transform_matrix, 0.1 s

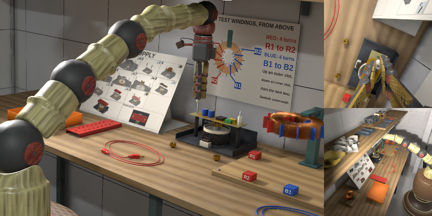R 834 53 165, 0 0 -100, 92 40 0, 10. Base. Camera -682 -997 585, 76 60 -25, 63 -77 6
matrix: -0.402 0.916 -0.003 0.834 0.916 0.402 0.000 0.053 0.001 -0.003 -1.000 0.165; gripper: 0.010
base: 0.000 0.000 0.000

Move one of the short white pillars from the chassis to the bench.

matrix: -0.394 0.919 -0.005 0.831 0.919 0.394 0.000 0.050 0.002 -0.005 -1.000 0.180; gripper: 0.003
